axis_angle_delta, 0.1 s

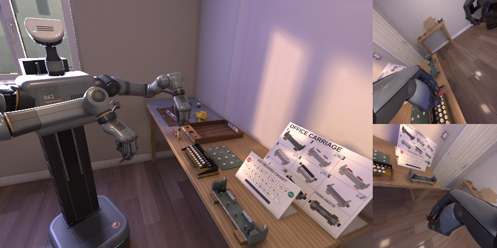R 525 41 235, 1 -1 -100, 96 29 0, 6, tips 17 33 124, 24 57 125, 6 55 124, -13 41 60. L 462 383 241, 0 0 -100, -95 32 0, 7, tips 17 -34 124, 25 -60 124, 6 -56 125, -13 -41 60. Base. Camera 1063 -261 630, -60 69 -41, 74 67 5

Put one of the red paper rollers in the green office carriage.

right position: 0.0 0.2 0.0; rotation: -0.98 -0.19 -0.02 0.1; gripper: 0.0; thumb: 0.1 0.8 -0.2; index: 0.0 -0.3 -0.1; middle: 0.0 -0.4 -0.2; ring: 0.0 0.0 0.0
left position: 0.0 0.2 0.0; rotation: -1.00 0.01 0.04 0.1; gripper: 0.0; thumb: 0.0 -0.4 -0.1; index: 0.0 0.1 0.0; middle: 0.0 0.4 -0.2; ring: 0.0 0.0 0.0
base: 5.3 0.3 7.6
